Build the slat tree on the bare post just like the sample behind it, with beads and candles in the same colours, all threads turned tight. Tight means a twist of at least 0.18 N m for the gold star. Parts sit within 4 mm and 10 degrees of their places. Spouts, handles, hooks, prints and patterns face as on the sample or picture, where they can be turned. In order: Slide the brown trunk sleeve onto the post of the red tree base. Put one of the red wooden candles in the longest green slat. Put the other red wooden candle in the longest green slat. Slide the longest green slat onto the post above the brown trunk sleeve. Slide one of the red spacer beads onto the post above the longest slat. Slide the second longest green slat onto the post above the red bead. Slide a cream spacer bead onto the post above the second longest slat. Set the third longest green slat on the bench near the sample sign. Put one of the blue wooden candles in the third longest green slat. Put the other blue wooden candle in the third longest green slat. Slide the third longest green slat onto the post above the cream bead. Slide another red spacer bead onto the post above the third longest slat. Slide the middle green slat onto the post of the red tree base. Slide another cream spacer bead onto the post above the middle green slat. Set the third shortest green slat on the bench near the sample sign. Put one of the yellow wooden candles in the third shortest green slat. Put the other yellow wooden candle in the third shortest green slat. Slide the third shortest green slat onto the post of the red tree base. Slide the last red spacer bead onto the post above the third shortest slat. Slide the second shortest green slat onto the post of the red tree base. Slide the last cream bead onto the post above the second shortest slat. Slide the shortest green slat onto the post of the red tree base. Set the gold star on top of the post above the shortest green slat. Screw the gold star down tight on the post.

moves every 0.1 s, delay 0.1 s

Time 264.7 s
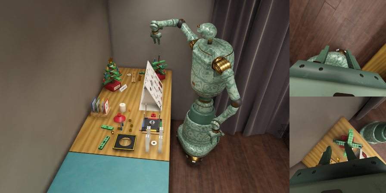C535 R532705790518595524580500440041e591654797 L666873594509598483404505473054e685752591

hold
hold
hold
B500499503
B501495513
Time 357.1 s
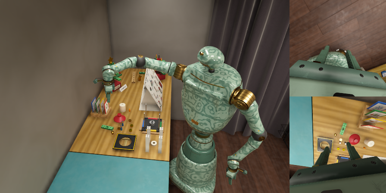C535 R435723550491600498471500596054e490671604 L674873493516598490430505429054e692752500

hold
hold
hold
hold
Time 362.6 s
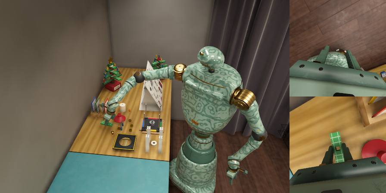C535 R424783562467594510530501595028e489697602 L673873494517598490430505429054e692752500

R501450502500516499500
R502455502501519499500
R502459502501520499500
R502460502500520500500
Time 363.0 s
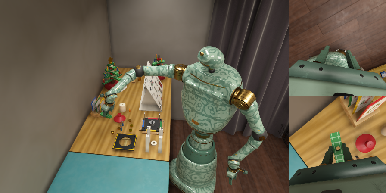C535 R425764563470594516549500587028e489690603 L673873494517598490430505429054e692752500

R502461502500520500500
R502462502500519499500
R503462502500519499500
R503462502501519500500
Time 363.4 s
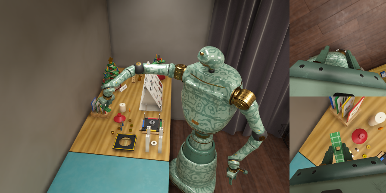C535 R425746564477594525574500567028e489681600 L673873494517598490430505429054e692752500

R503462503501519500500
R504462503500519499500
R504462503500519500500
R504463503500519500500
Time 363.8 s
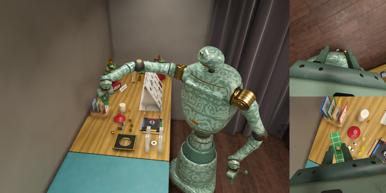C535 R427730565485594530590500544028e489674596 L673873494517598490430505429054e692752500

R505463503500519499500
R506463504501519499500
R507463505501519500500
R508464506500519500500
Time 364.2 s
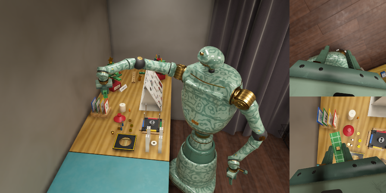C535 R429714566494594534599500517028e490666590 L673873494517598490430505429054e692752500

R509467508500518500500
R511473509501516499500
R513487511501513499500
R514500512500511500500
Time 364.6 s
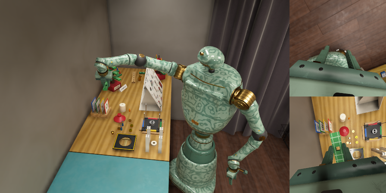C535 R433701570503594534600500491028e492660590 L673873494517598490430505429054e692752500

R512514511500510500500
R508522508500508499500
R504522504500506499500
R503516501500504500500
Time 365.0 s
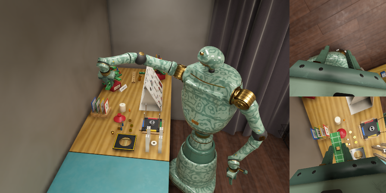C535 R437708574508594534598500478028e491664597 L673873494517598490430505429054e692752500

R502507501
R501502501
hold
hold
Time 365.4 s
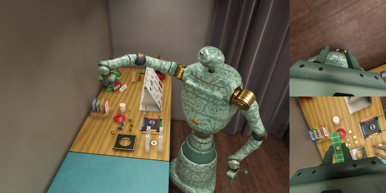C535 R438711574508594533597500476028e491665599 L673873494517598490430505429054e692752500

R500499500 B498499497
B493494488
B486488475
B478483462
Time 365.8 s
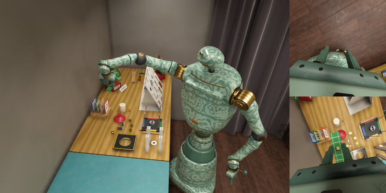C535 R439711583509594534596500473028e493665606 L672873495516598490427505431054e690752501

B472479452
B467476444
B465474440
B464474439
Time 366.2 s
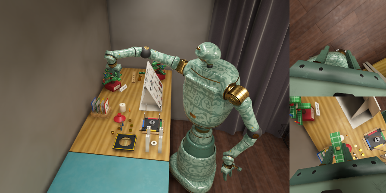C535 R448711628514594531591500458028e505665642 L664873504514598487417505444054e683752507

B465474442
B469476447
B474480455
B480485465
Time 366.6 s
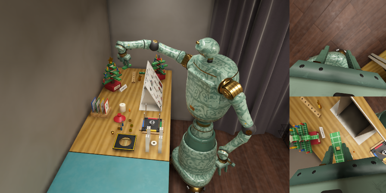C535 R465711672519594528583500444028e523665675 L658873514512598485410505457054e678752514

B487491478
B495496490
B497495492
B495489484
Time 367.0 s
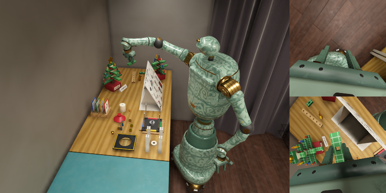C535 R470711682520594528580500440028e529665684 L657873517511598485408505462054e676752516

B490481471
B485474460
B481469451
B479466446
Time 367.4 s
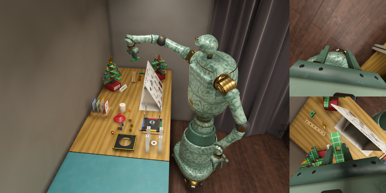C535 R483711711523594525573500432028e541665707 L650873526510598483404505472054e669752523

B479464443
B479464442
B479465445
B481469450
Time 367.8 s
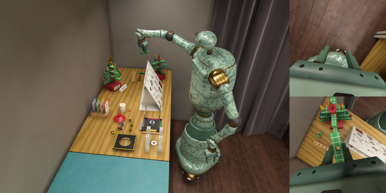C535 R507711752527594521561500420028e564665737 L641873541507598482401505488054e659752535

B484473457
B488479467
B492486479
B496494490
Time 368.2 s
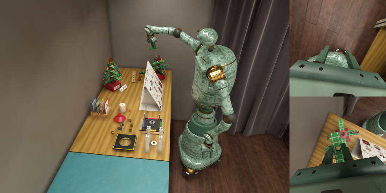C535 R526711775529594518552500415028e581665754 L637873551505598481400505499054e655752543

hold
hold
hold
hold
